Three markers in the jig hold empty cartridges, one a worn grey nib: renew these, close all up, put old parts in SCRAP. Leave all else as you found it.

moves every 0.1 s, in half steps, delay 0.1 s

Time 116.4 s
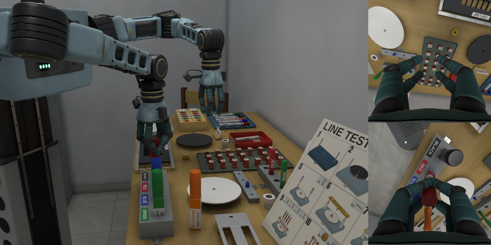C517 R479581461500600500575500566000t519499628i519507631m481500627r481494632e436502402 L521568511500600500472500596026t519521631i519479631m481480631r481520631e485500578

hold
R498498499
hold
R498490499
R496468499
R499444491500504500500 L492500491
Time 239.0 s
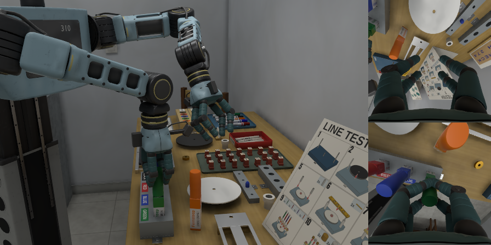C517 R483588427500600500516500401000t520501626i519506630m481504630r481495629e424505385 L521568454530586460581500559036t519526631i519474631m481474631r481526631e498498550

R498498501500658500500
R498498501500658500500
R498498501500658500500i500453444
R498498499500658500500
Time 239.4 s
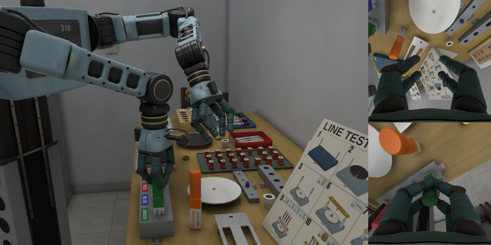C517 R483588427500600501437500422000t520501626i519507631m481504630r481495629e425504386 L521568454530586460581500559036t519526631i519474631m481474631r481526631e498498550

R498498499500658500500
R498498499500658500500e501494502
R498498501500658500500
R498498501500658500500
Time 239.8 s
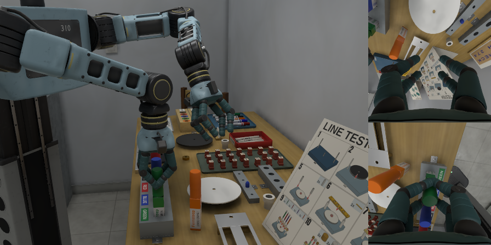C517 R483588427500600501400500494000t520501626i519507631m481504630r481495629e425503386 L521568454530586460581500559036t519526631i519474631m481474631r481526631e498499550

R498498501500658500500i500452442
R498498499500658500500
R498498499500658500500e505492506
R496498499500658500500
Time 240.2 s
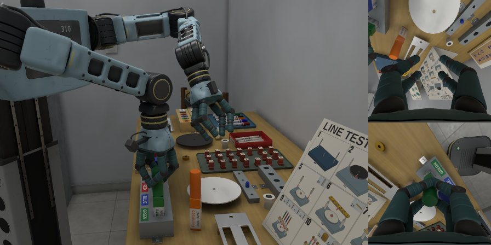C517 R483588427500600500429500570000t520501626i519507631m481504630r481495629e425503386 L521568454530586460581500559036t519526631i519474631m481474631r481526631e497499550

R496498499500658500500
R496500499502658501500
R498500501502650501500t499529475i500452443m500455445r500545447
R498500501502612501500t499520485i500459461m500462463r500538465
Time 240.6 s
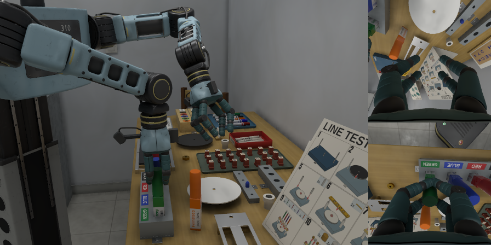C517 R483588427500600500504500600000t520501626i519507631m481504630r481495629e425502386 L521568454530586460581500559036t519526631i519474631m481474631r481526631e498498550

R498498501t499499499i500483488m500487490r500513491
R498498501500530500500t499483505i500507499m500511501r500490501
Rt499482505i500510500m500514502r500486502
hold
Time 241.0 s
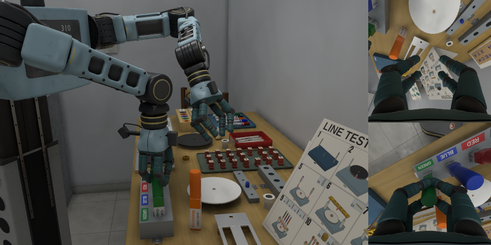C517 R483588427500600500532500595004t520490629i519511630m481509630r481490630e425501386 L521568454530586460581500559036t519526631i519474631m481474631r481526631e498498550

Rt499490503r500490502
Rt499495501r500494501
R498500499500492500500t499499500m500502500r500498500
R498500499500452500500e501498502
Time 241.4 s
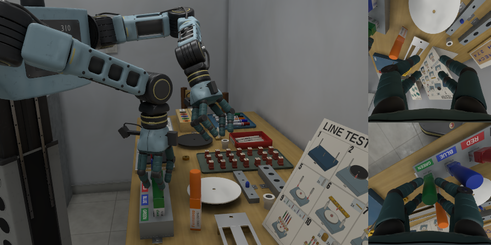C517 R483588427500600500532500595020t518481632i519517631m481517631r481481631e425501386 L521568454530586460581500559036t519526631i519474631m481474631r481526631e498498550

R498498499500408500500r500501500
R498498499500370500500t500501500
R498498499500352500500
R496498499500346500500
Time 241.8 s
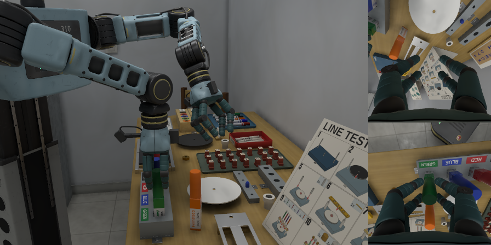C517 R483588427500600500477500597019t518482631i519518631m481518631r481482631e425502386 L521568454530586460581500559036t519526631i519474631m481474631r481526631e497499550

R496500501501344498500
R496500501499344498500
R498500501499342498500
R498498499498342499500e503504503
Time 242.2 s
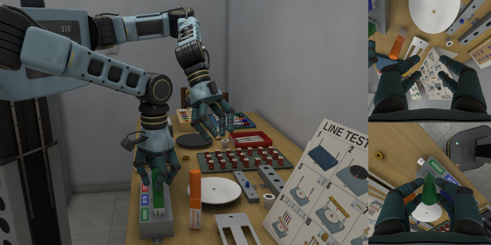C517 R483588427500600500413500549019t518482631i519518631m481518631r481482631e425503386 L521568454530586460581500559036t519526631i519474631m481474631r481526631e497499550

R498498499498342499500
R498498499500342500500
R498498499500342500500
R498500499500342500500
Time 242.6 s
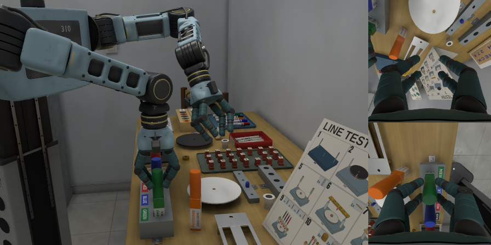C517 R483588427500600500405500468019t518482631i519518631m481518631r481482631e425504386 L521568454530586460581500559036t519526631i519474631m481474631r481526631e497499550

R496500501500342500500
R496500501500342500500e498500499
R498498501501342498500
R498498499501342498500
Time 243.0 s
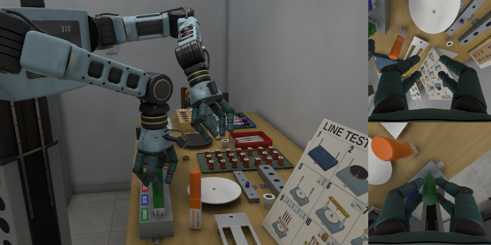C517 R483588427500600500460500408019t518482631i519518631m481518631r481482631e425504386 L521568454530586460581500559036t519526631i519474631m481474631r481526631e497499550

R498498499501342498500
R498500499500342500500
R498500499498342499500
R498500499498344499500
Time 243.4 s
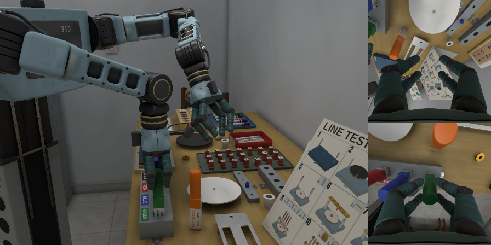C517 R483588427500600500542500409019t518482631i519518631m481518631r481482631e424505385 L521568454530586460581500559036t519526631i519474631m481474631r481526631e497499550

R498498501500344500500
R498498501500342500500e502500501
R498498501500342500500t500505500i500495500m500495500r500506500
R498500499500342500500
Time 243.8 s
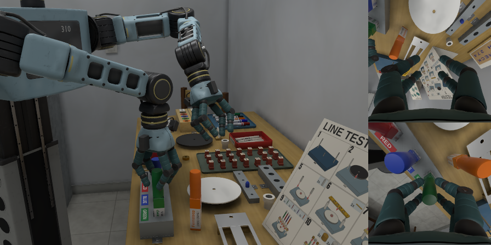C517 R483588427500600500595500470018t518483631i519517631m481517631r481482631e424505385 L521568454530586460581500559036t519526631i519474631m481474631r481526631e497499550

R498500499500350500500t500505500i500495500m500495500
R498500499500388500500t500506500i500494500m500495500r500506500
Rt500505500i500495500m500495500r500506500
Rt500506500i500494500m500495500
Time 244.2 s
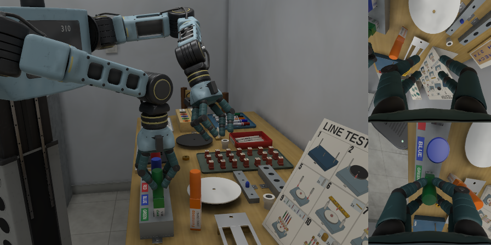C517 R483588427500600500594500534004t518490631i519511631m481511631r481490631e424506385 L521568454530586460581500559036t519526631i519474631m481474631r481526631e498499550

Rt500506500i500494500m500495500r500506500
Rt500501500i500495500m500495500
Rt500515491i500477486m500476486r500524486
R498498499500508500500t500529478i500459464m500459464r500541464
